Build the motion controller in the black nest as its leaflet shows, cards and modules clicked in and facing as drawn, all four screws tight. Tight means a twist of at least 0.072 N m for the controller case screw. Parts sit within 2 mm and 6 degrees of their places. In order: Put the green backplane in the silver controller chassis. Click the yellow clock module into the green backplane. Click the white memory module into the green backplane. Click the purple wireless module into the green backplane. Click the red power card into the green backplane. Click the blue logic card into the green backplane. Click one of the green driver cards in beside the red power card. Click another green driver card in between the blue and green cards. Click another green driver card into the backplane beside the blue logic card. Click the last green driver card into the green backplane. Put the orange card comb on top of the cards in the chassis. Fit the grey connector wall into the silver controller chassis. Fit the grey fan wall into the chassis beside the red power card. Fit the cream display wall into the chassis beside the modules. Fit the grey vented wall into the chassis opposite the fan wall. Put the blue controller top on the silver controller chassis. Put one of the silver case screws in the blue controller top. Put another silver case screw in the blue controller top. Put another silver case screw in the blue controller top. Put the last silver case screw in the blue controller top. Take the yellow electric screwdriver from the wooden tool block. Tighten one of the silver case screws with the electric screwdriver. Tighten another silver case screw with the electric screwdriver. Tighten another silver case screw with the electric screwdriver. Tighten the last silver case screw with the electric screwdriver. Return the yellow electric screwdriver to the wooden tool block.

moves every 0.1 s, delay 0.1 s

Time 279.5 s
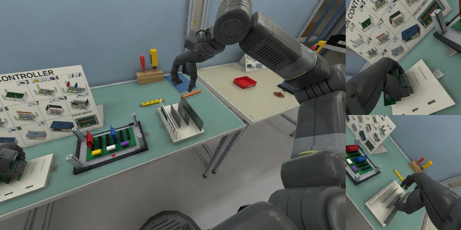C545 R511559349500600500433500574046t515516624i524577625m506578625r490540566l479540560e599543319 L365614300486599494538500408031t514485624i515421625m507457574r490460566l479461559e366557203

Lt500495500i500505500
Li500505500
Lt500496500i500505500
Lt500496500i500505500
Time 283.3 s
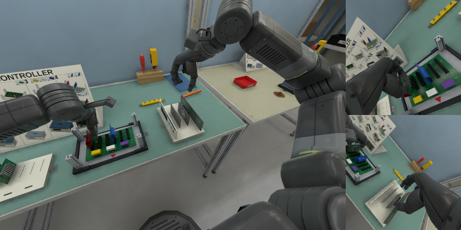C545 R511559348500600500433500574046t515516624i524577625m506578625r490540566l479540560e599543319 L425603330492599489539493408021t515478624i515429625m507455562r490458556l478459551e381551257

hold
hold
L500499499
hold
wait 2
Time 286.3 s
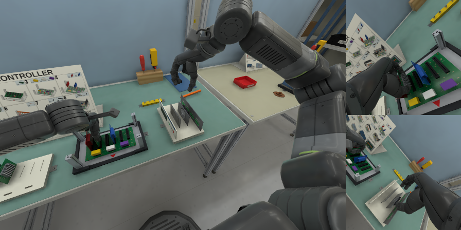C545 R511559349500600500433500574046t515516624i524577625m506578625r490540566l479540560e598543319 L425607330490599495539499408020t516478624i515429625m507455562r490457556l478459551e380553256

L499494500494500497500
hold
L500498499498500499500
hold
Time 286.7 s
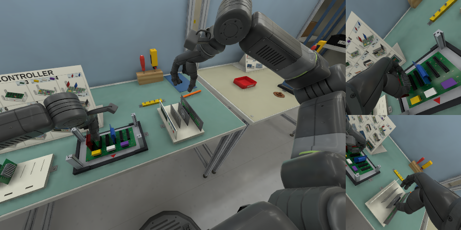C545 R511559349500600500433500574046t515516624i524577625m506578625r490540566l479540560e599543319 L425606330493599489539493408020t515478624i515429625m507455562r490457556l478459551e380552257

hold
L500499499
hold
L500500499
L500501499501501500500
L500502499
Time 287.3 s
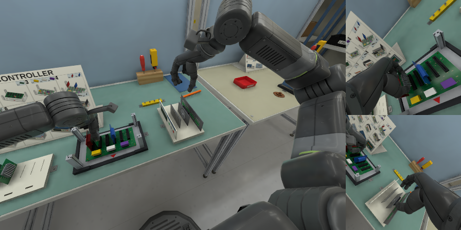C545 R511559349500600500433500574046t515516624i524577625m506578625r490540566l479540560e599543319 L425606330493599488539492408020t515478624i515429625m507455562r490457556l478459551e380552257

L499502499500500500500
L499502499
L499501500
L499501501
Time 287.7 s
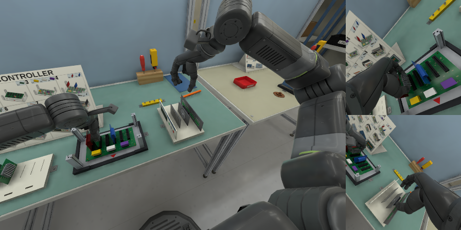C545 R511559349500600500433500574046t515516624i524577625m506578625r490540566l479540560e599543319 L425607330493599489539492408020t515478624i515429625m507455562r490457556l478459551e380553257

L500501501501500500500
L501501499503500501500
L501501497505500502500
L501501496505500502500
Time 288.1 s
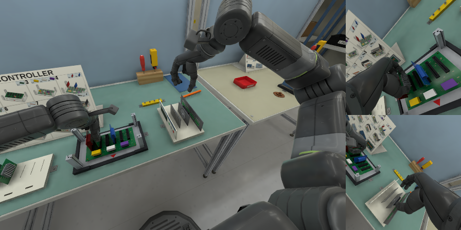C545 R511559349500600500433500574046t515516624i524577625m506578625r490540566l479540560e599543319 L425608330492599491539495408021t515478624i515429625m507455562r490457556l478459551e380553257

L501500496504500501500
hold
hold
hold
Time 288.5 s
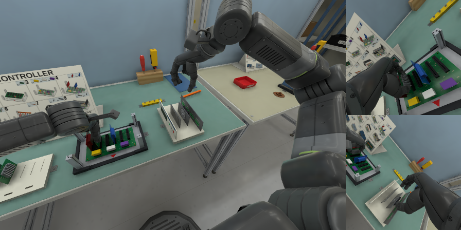C545 R511559349500600500433500574046t515516624i524577625m506578625r490540566l479540560e599543319 L425609330490599495539500408020t515478624i515429625m507455562r490457556l478459551e379554256

L499502499
L499505499
L499506499
L499508498
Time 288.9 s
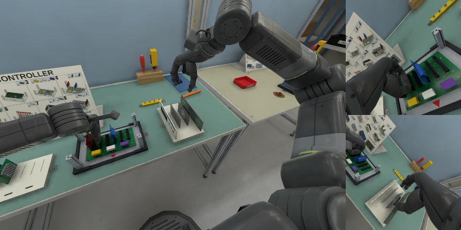C545 R511559349500600500433500574046t515516624i524577625m506578625r490540566l479540560e598543319 L425610330490599496539500408021t515478624i515429625m507455562r490457556l478459551e379555256

L499510498
L498511497
hold
hold
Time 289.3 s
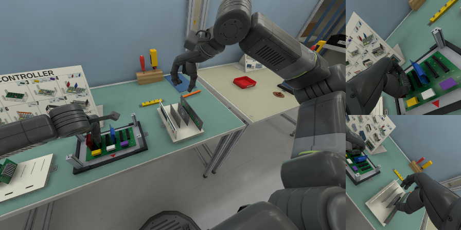C544 R511559349500600500433500574046t515516624i524577625m506578625r490540566l479540560e598543319 L424610330490599497539501408020t514478624i515429625m507455562r490457556l478459551e379555257

L499507498
L499504498
L499502499
L500499499
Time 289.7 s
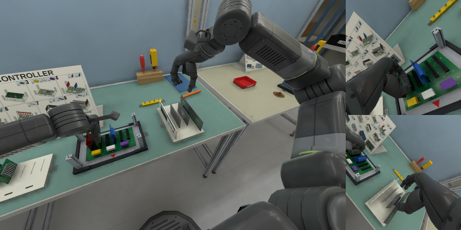C545 R511559349500600500433500574046t515516624i524577625m506578625r490540566l479540560e598543319 L425610330490599496539500408021t514478624i515429625m507455562r490457556l478459551e379555256

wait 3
Lt502478495i503522494
Lt501493499i501508499
Lt500501500i500499500
Lt500501500i500499500
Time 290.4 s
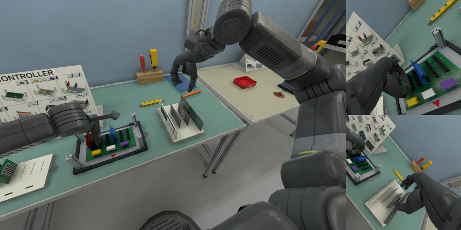C545 R511559349500600500433500574046t515516624i524577625m506578625r490540566l479540560e598543319 L425610330490599496539500408022t514479624i515429626m507455562r490457556l478459551e379555256

Lt500501500i500498500
Lt500502500i500498500
Lt500505500i500495500m500501502r500501501l500501501
Lm500501506r500500503l501502503
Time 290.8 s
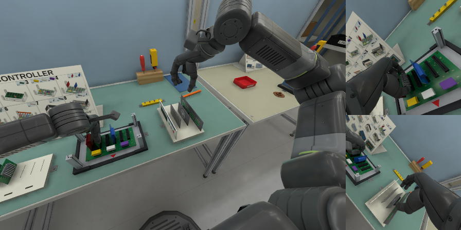C545 R511559349500600500433500574046t515516624i524577625m506578625r490540566l479540560e599543319 L425610330490599495539499408027t514482624i515425626m507455563r490457556l478459551e379555256

Lt501503500m500500507r500501504l500502505
Lt501500500m500500506r500503505
L499497499m500500506r500503504l500500502
L499490499r500502504l500499503
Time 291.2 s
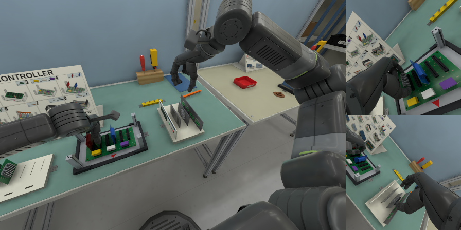C545 R511559349500600500433500574046t515516624i524577625m506578625r490540566l479540560e599543319 L425610330490599495539499408030t515484624i515422625m507456571r490460562l478461556e379555256

L499480498r500500502e501487500
L498470497r500500502l501500502
L493465495500500501500t500502500i500499500l501500501
L483469491m499500501r500499502l500500501
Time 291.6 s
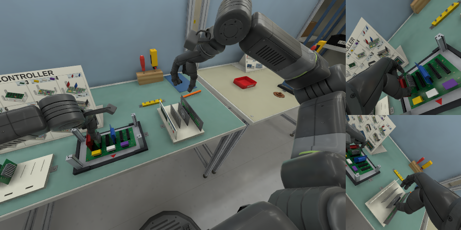C545 R511560349500600500433500574046t515516624i524577625m506578625r490540566l479540560e599543319 L424599329490599496539500408030t515484624i515422625m507456573r490461565l479460558e379549255

L472476485l500501501
L459489478
L448499473500500501500e478502450
L443507470499500501500e479505444
